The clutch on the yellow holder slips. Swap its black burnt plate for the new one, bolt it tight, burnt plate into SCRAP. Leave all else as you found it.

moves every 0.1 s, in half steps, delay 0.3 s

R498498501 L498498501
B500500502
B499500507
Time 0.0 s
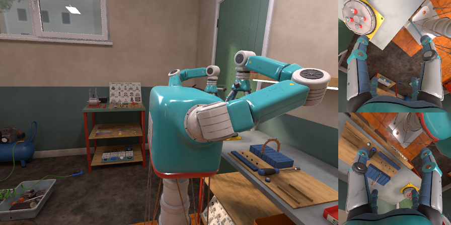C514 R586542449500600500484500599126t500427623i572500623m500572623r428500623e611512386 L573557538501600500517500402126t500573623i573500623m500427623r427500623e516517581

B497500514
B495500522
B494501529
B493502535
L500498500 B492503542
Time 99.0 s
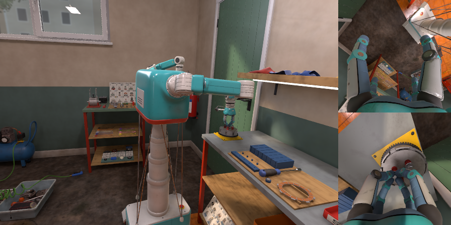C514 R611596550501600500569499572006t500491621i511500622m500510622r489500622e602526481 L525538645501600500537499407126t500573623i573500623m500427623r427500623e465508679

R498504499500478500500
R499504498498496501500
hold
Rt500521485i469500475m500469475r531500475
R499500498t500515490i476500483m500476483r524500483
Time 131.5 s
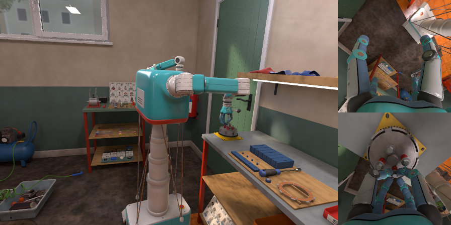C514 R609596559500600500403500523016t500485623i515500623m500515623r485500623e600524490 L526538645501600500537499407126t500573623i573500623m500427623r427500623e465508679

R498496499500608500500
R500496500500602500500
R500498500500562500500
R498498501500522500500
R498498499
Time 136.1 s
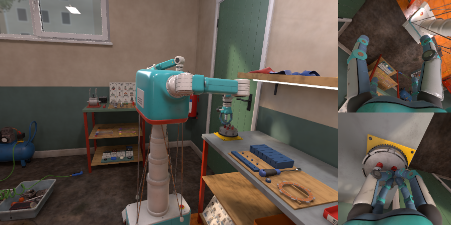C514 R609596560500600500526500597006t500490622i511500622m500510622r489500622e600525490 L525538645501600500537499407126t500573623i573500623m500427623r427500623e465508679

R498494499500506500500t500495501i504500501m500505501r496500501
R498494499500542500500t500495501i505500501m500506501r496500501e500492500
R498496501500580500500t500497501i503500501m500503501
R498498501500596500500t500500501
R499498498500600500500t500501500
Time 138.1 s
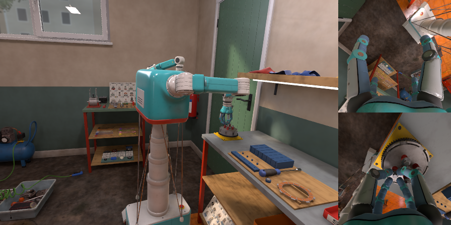C514 R609596559500600500489500401016t500486623i515500623m500515623r485500623e600523491 L526538646501600500537499407126t500573623i573500623m500427623r427500623e465507679

R498498501500600500500
R498498499500600500500
R499496498500600500500
R499498498500600500500
R498498501500594500500
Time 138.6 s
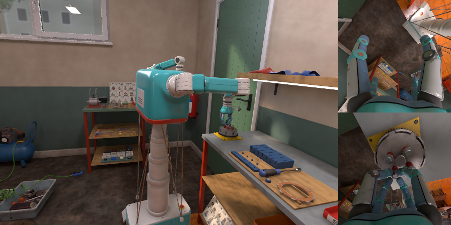C514 R609596560500600500412500452016t500486623i515500623m500515623r485500623e600523490 L526538646501600500537499407126t500573623i573500623m500427623r427500623e465507679

R498498501500558500500
R498496501500520500500
hold
hold
R499502498t500504500i496500500m500496500r504500500
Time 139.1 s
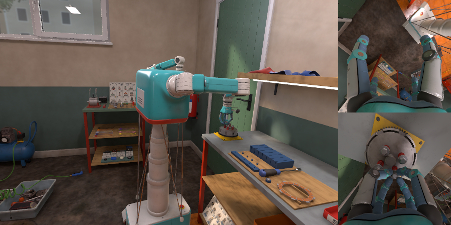C514 R609596560500600500401500515016t500486623i515500623m500515623r485500623e600524490 L526538646501600500537499407126t500573623i573500623m500427623r427500623e465507679

R499506498499492498500t500504498i493500497m500493497r506500497
R498504499499458498500t500515492i478500487m500479487r521500487
R498500501500420500500t500512493i481500488m500482489r518500489
R498500501500402500500t500508495i487500492m500487493r512500493
R498500501500400500500t500508495i485500491m500486492r514500492
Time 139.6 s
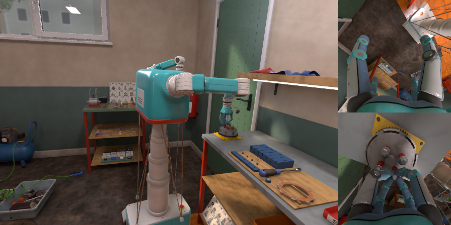C514 R609596559501600500400501501008t500489622i511500622m500511622r489500621e600524490 L525538645501600500537499407126t500573623i573500623m500427623r427500623e465507679

R500500500500398500500t500509495i484500491m500485491r515500492
R500500500500398500500t500510494i483500490m500484490r516500491
R500500500500398500500t500511494i482500489m500483490r517500490
R498500501500398500500t500512493i481500487m500481488r518500488
R498500501500398500500i480500487r519500488
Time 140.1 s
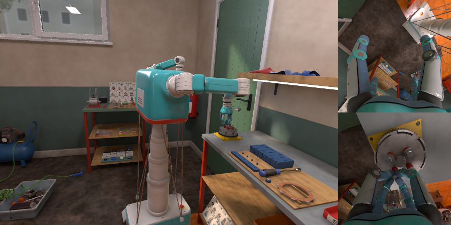C514 R609596559500600500440500420007t500490621i511500622m500511622r490500621e600524490 L525538645501600500537499407126t500573623i573500623m500427623r427500623e465507679

R500500500500398500500t500513492i479500486m500479486r520500487
R500500500502400499500i478500485m500478485r521500486
R498500501502400499500t500514491i477500484m500477484r522500485
R498500501500398500500t500515490i476500483m500476483r523500484
R498500501500396500500t500516490i475500482m500475482r524500483
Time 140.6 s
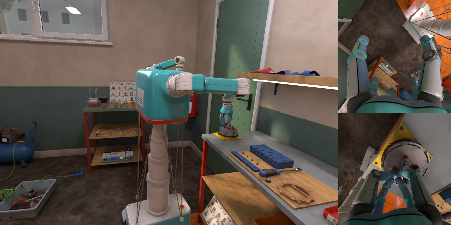C514 R609596559500600500531500405007t500491621i511500622m500511622r490500621e600524490 L525538645501600500537499407126t500573623i573500623m500427623r427500623e465507679

R498500501501398502500t500516489i474500481m500474481r525500482
R498500501501398502500t500517489i473500480m500473480r526500481
R498502501501398502500t500517488i472500479m500472479r527500480
R498502501500398500500t500518487i472500477m500471477r528500478
R498502501502398499500i471500476m500470476r528500477
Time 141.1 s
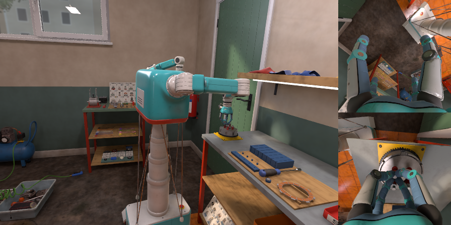C514 R609596559500600500596500471006t500491621i510500622m500511622r490500621e600524490 L525538645501600500537499407126t500573623i573500623m500427623r427500623e465507679

R498502501501398502500t500519486i470500475m500470475r529500476
R498502501501398502500t500520485i470500474m500469474r530500475
R498502501500398500500i469500473m500468472r531500473
R496502501500400500500t500521484i468500472m500467471r532500472
R496502501500406500500t500522483i467500471m500467470r532500471
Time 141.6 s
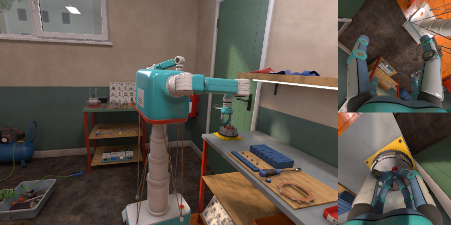C514 R609596559500600500578500562006t500491621i510500621m500511622r490500621e600525490 L525538645501600500537499407126t500573623i573500623m500427623r427500623e465507679

R498502501500440500500t500522482i467500470m500466469r533500470
Rt500523482i466500469m500465468r534500469
hold
hold
R498500499t500521484i468500472m500467471r532500472
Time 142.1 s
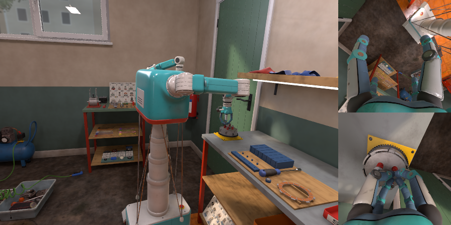C514 R609596559500600500526500597006t500491621i509500621m500511622r490500621e600525490 L525538645501600500537499407126t500573623i573500623m500427623r427500623e465507679

R498498499t500512493i480500487m500479486r520500487
Rt500499500i498500498m500497498r502500498
R496496501t500494503i505500502m500504502r495500502
Rt500493503i506500502r494500502
R498496501t500494502i506500502m500505501r494500502
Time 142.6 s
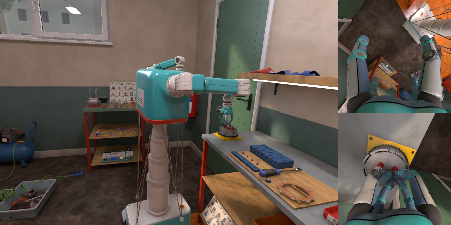C514 R609596559500600500526500597006t500491621i509500621m500511622r490500622e600525490 L526538646501600500537499407126t500573623i573500623m500427623r427500623e465508679

Rt500498501i503500501m500502501r497500501
Rt500500499i501500500m500501500r499500500
R499496498r501500500
R499488498500506500500
R499480498500518500500
R501480498500538500500
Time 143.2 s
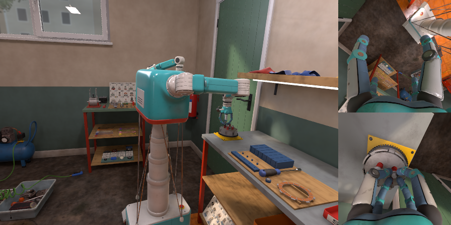C514 R609596560500600500526500597017t500485623i515500623m500515624r484500623e600524490 L526538646501600500537499407126t500573623i573500623m500427623r427500623e465507679

R503486497500560500500e501484502
R505492496500580500500e501488502
R505494496500592500500
R505498494500598500500
R505496494500600500500
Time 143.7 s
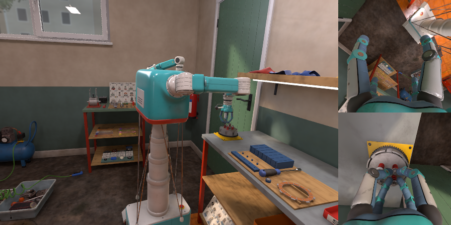C514 R610592559500600500566500576017t500485623i515500623m500515623r485500623e601521490 L526538646501600500537499407126t500573623i573500623m500427623r427500623e465507679

R505498494500600500500
R505498494500600500500
R507498496500600500500
R507498496500600500500
R505498494500600500500
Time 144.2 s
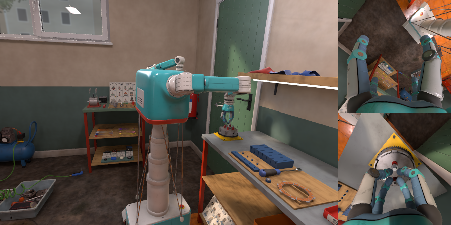C514 R611592558500600500600500500017t500485623i515500623m500515623r485500623e601521489 L526538646501600500537499407126t500573623i573500623m500427623r427500623e465507679

R505498494500600500500
R505496494500598500500
R505496494499600498500
R505498496499600498500
R505498496500600500500
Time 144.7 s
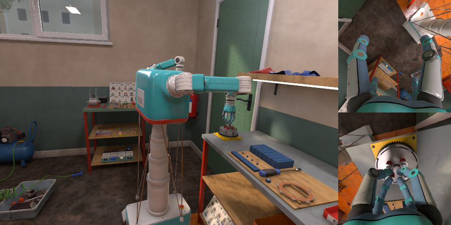C514 R613592557499600500550501414017t500485623i515500623m500515623r485500623e601521488 L526538646501600500537499407126t500573623i573500623m500427623r427500623e465507679

R505496494500600500500
R505496494500600500500e500488500
R505498496500598500500
R505498496500600500500
R505498494500600500500
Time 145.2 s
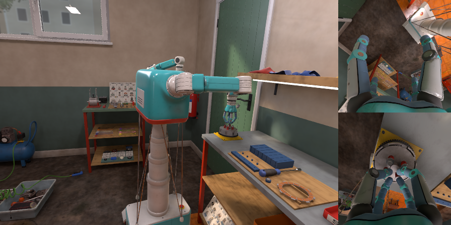C514 R615592555500600500467500405017t500485623i515500623m500515623r485500623e601520487 L526538646501600500537499407126t500573623i573500623m500427623r427500623e465507679

R507496494499600498500
R505496496499600498500
R505496496500600500500
R505496494500600500500
R505498494500598500500
